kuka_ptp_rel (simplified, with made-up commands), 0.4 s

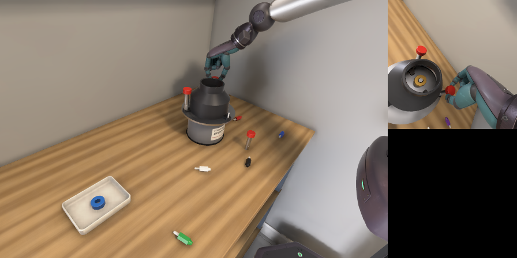R joints 47 41 43 89 -21 26 -17, 635 -112 195, -1 -4 -100, 97 24 -1, 11, tips 15 29 124, 15 65 125, 7 45 63, -10 42 56, -22 42 51. Torso joints 709. Base. Camera 311 544 483, 42 -70 -58, -82 -56 8

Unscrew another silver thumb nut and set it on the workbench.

PTP_REL {A1 0.11, A2 18.11, A3 15.49, A4 -21.36, A5 -1.51, A6 34.47, A7 -42.99}
GRIP(0.0)
